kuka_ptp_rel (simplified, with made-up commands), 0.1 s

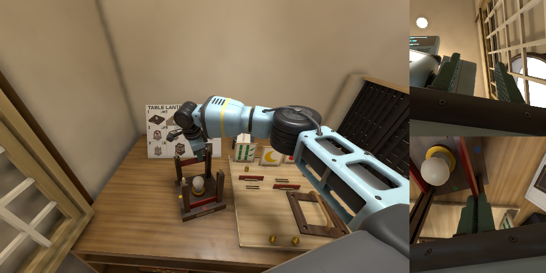R joints 100 17 -98 67 86 -91 -41, 562 -150 1021, 2 -20 -98, 100 2 2, 4. L joints -45 -2 2 117 2 88 6, 118 266 1051, 48 5 88, 4 100 -7, 52. Torso joints 512. Base. Camera 104 -26 1455, 78 -25 -57, -30 -95 0

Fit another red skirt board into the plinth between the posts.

R: PTP_REL {A1 -1.57, A2 -0.31, A3 -0.32, A4 -0.67, A5 -1.01, A6 1.30, A7 0.01}
R: GRIP(0.0)
